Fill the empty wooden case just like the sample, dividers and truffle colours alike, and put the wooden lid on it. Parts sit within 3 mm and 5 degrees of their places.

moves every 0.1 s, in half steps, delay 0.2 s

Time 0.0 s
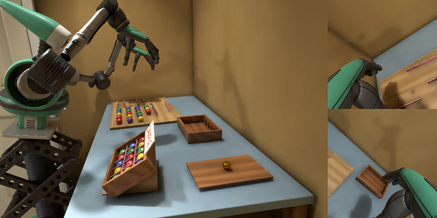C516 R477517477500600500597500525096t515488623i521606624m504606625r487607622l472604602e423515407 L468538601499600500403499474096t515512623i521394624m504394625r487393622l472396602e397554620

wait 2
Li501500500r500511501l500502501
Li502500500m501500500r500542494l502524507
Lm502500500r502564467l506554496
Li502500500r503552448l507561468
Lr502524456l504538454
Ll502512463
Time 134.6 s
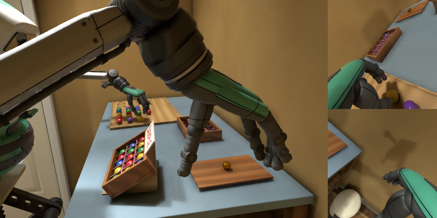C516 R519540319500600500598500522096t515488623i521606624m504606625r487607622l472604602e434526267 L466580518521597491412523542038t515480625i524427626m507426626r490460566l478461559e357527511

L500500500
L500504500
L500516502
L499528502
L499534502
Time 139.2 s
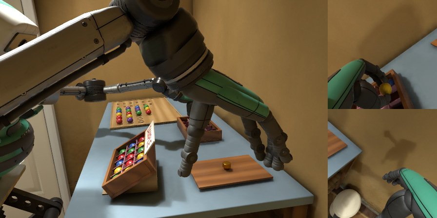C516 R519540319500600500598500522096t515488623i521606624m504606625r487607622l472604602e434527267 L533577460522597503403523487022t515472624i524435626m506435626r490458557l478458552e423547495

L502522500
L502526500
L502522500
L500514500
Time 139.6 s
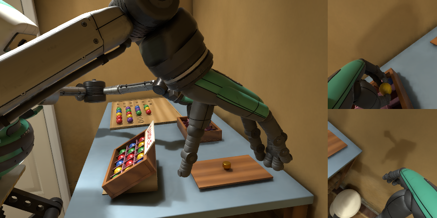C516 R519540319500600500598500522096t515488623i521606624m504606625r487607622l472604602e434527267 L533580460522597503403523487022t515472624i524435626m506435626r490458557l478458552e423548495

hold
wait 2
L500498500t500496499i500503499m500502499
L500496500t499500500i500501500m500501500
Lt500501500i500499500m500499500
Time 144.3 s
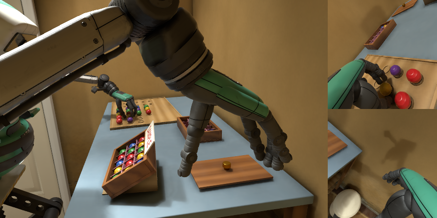C516 R519540319500600500598500522096t515488623i521606624m504606625r487607622l472604602e434527267 L451588528520597491412522542028t515475625i524432626m506433626r490460566l478461559e349525508

Lt500495500
Lt500496499i499503499m500502499r500500499
Lt500493498i499504499m500504498r500500497l501500498
L498498500t500494498m500503498
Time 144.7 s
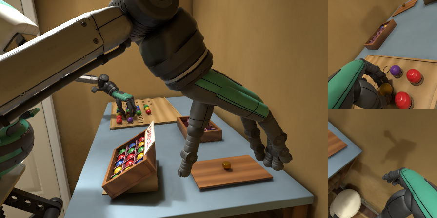C516 R519540319500600500598500522096t515488623i521606624m504606625r487607622l472604602e434527267 L451587528521597491412522542023t515473625i524436626m506435626r490460566l478461559e349525508

L498484500t501491498i499506499m500505498r500500497l501500497
L500468498r500500497
L503450495500498500500l500500498
L512442491500496500500r500500497l500500498
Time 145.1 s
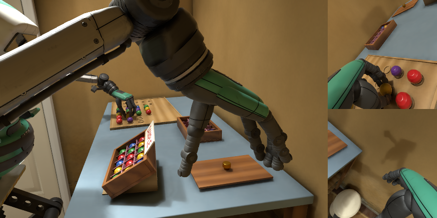C516 R519540319500600500598500522096t515488623i521606624m504606625r487607622l472604602e434527267 L451585528521597491412522542022t515473625i524437626m506436625r490460562l479461556e349524508

L539448472498490500500
L567464453498486500500m500504499r500499498l501499498
L589478440500484500500
L594484437500482498500
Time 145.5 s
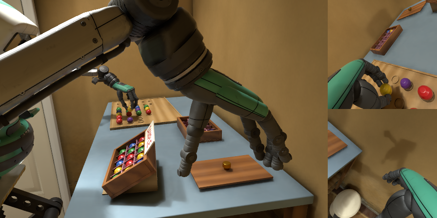C516 R519540319500600500598500522096t515488623i521606624m504606625r487607622l472604602e434527267 L458575523521597491409522536022t515473625i524437626m506436625r490460560l479460554e350524509

L596488436500482498500r500499499l500499499
L596490434500482498500
L596492434500482500500
L596494434500482500500r500499499
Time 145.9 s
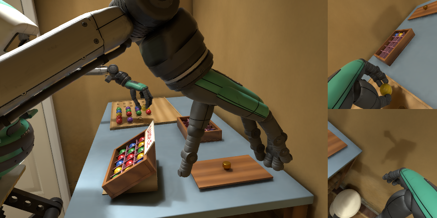C516 R519540319500600500598500522096t515488623i521606624m504606625r487607622l472604602e434527267 L477572511522597494406522525021t515473625i524437626m506436626r490459558l479459553e362529512

L596496436501482498500e589540504
L596498436501482498500e594536496
L596500436502482500500e598532489
L596506434500482500500e605532482
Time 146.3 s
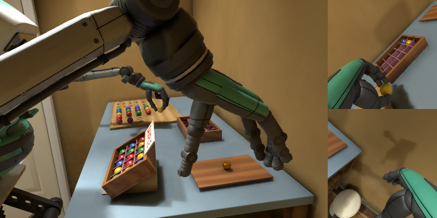C516 R519540319500600500598500522096t515488623i521606624m504606625r487607622l472604602e434526267 L497571498522597497403523513021t515473625i524437626m506436626r490458558l479459553e379537513

L598506436501482498500
L598508436502482500500
L596508436502482500500
L594510437500482500500
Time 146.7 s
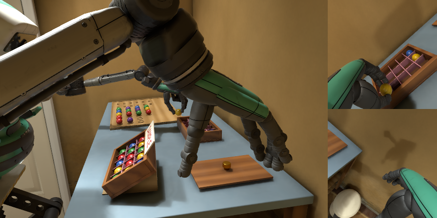C516 R519540319500600500598500522096t515488623i521606624m504606625r487607622l472604602e434527267 L517573486522597499403522501021t515473625i524437626m506436626r490458558l479459553e401543508

L589514440501482498500
L580516446502484500500
L560514459502488500500
L541512472
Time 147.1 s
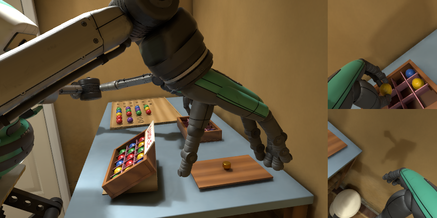C516 R519540319500600500598500522096t515488623i521606624m504606625r487607622l472604602e434526267 L535575474522597502403522490021t515473625i524437626m506436626r490458558l479459553e420546497

L520510487
hold
hold
hold
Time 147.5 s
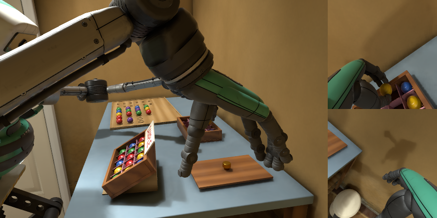C516 R519540319500600500598500522096t515488623i521606624m504606625r487607622l472604602e434526267 L540577470522597503403523487021t515473625i524437626m506436626r490458558l479459553e426547492

L502508501500498500500
L507516503
L504522501e501502498
L502520501e498500500
hold
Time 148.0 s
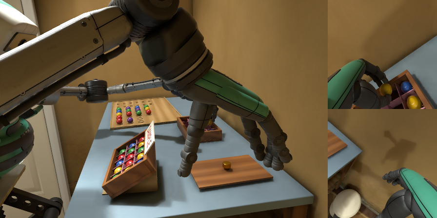C516 R519540319500600500598500522096t515488623i521606624m504606625r487607622l472604602e434526267 L541579470522597503404522486021t515473625i524437626m506436626r490458558l479459553e426548492

L500504500
hold
hold
L498498500t500494499i500503499m500503499
L498496500t500498500i500501500m500501500
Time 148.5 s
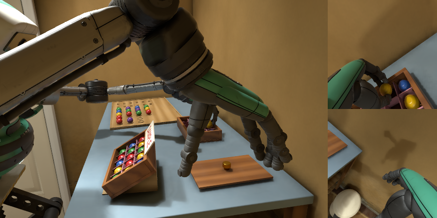C516 R519540319500600500598500522096t515488623i521606624m504606625r487607622l472604602e434526267 L541582470522597503404522486021t515473625i524437626m506436626r490458558l479459553e426547492

Lt500501500i500499500m500499500
Lt500501500i500498500
L500498500t500502500i500498500m500498500
L500494500t500502500i500497500m500497500
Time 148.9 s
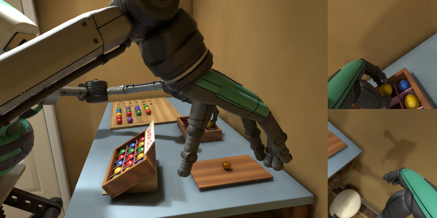C516 R519540319500600500598500522096t515488623i521606624m504606625r487607622l472604602e434526267 L541581470522597503404523486024t515475625i524436626m506435626r490458558l479459553e426547492

L500480500t500505500i499493500m500494500r500500501l500500501
L495468505500502500500t500506499i500491499m500493499r500501504l500501502
L473468525503512503500t500504499i500494499l501503503
L446478550504522507500t500501500m500497500r500500504l501502503
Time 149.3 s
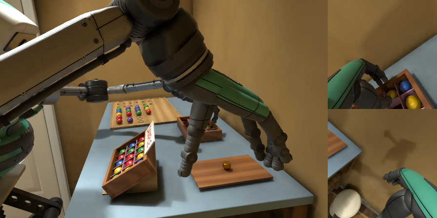C516 R519540319500600500598500522096t515488623i521606624m504606625r487607622l472604602e434526267 L541578471522597503403523487035t515479625i523429626m506429626r490459559l479459553e426546492

L426486569507530511500r499499503l500501503
L417490577507536513500r500500502
L414490580508538515500r500500502l500500502
L414490580506538515500l500500502
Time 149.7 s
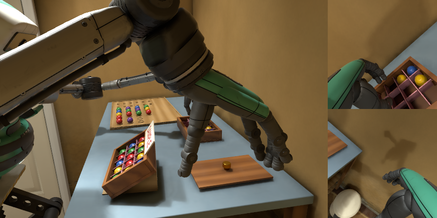C516 R519540319500600500598500522096t515488623i521606624m504606625r487607622l472604602e434526267 L528575483517599504402516506039t515480625i524426625m506426626r490459563l479461557e414544502

L414492582506538515500r500500502
L414496582506540515500r500501501
L412498582508540515500r500501501e452482522
L412500580508540515500
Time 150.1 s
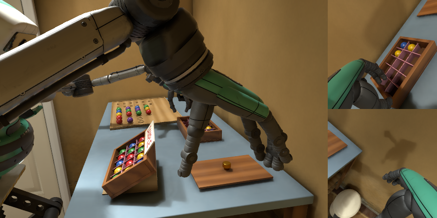C516 R519540319500600500598500522096t515488623i521606624m504606625r487607622l472604602e434526267 L510573499508600505406506532039t515480625i524426625m506426626r490459565l478461559e402542508

L412502580508540515500
L414506580506538517500
L414510582508538517500
L414512580508538515500
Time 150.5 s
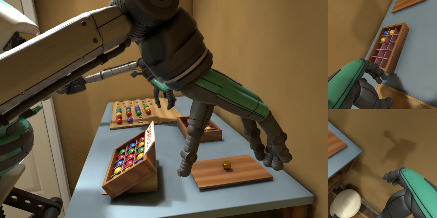C516 R519540319500600500598500522096t515488623i521606624m504606625r487607622l472604602e434526267 L492573515500600509418495557039t515480625i524426625m506426626r490460566l478461559e394539511

L412516580508540515500
L414518578508538517500
L419520575508536515500
L427522566505532513500
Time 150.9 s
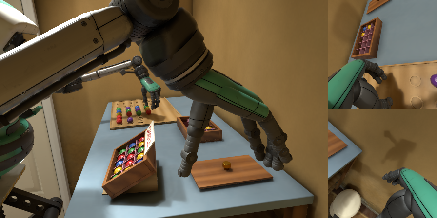C516 R519540319500600500598500522096t515488623i521606624m504606625r487607622l472604602e434526267 L475576531494599515437485576039t515480625i524426625m506426626r490460566l478461559e390538512

L444520552505524511500
L463518535504516507500
L481510517
L491504506
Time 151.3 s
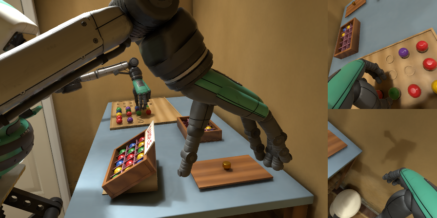C516 R519540319500600500598500522096t515488623i521606624m504606625r487607622l472604602e434526267 L463580542490598519452478585039t515480625i524426625m506426626r490460566l478461559e390538512

hold
hold
L500514502
L502526501
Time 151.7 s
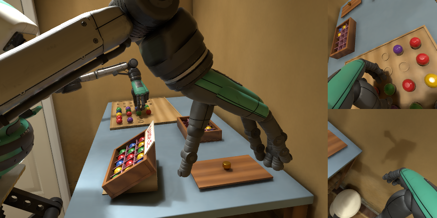C516 R519540319500600500598500522096t515488623i521606624m504606625r487607622l472604602e434526267 L462581543490598520453478585039t515480625i524426625m506426626r490460566l478461559e389538512

L502532501
L500528500e496500501
L500518500
hold
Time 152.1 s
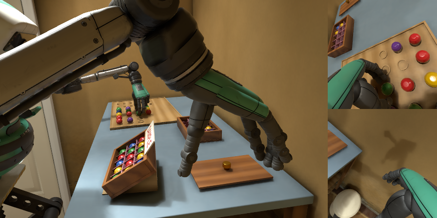C516 R519540319500600500598500522096t515488623i521606624m504606625r487607622l472604602e434526267 L462586543490598519453478585039t515480625i524426625m506426626r490460566l478461559e390539512

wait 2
Lt500494500i500505500m500506500
Li500511500m500511500
Lt500494500m500506500
Lt500495500i500505500m500505500
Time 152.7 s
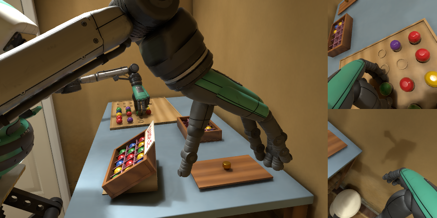C516 R519540319500600500598500522096t515488623i521606624m504606625r487607622l472604602e434526267 L462587543490598520453478585033t515477625i524429625m506429626r490460566l478461559e389539512

Lt500497500m500501500
Lt501495499i499502500m500503499r500500499
Lt501494498i499503499m500504498r500500497l501499498
Li499505499m500505498
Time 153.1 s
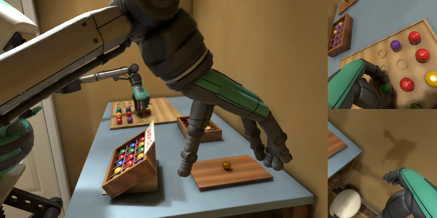C516 R519540319500600500598500522096t515488623i521606624m504606625r487607622l472604602e434526267 L462587543490598520453478585024t515474625i524435626m506435626r490460566l478461559e389539512

L498490500t500494499r500500497l501500497
L498476500i500504499m500504499r500500497l500500498
L500460498500498500500l500500498
L503446495500494500500
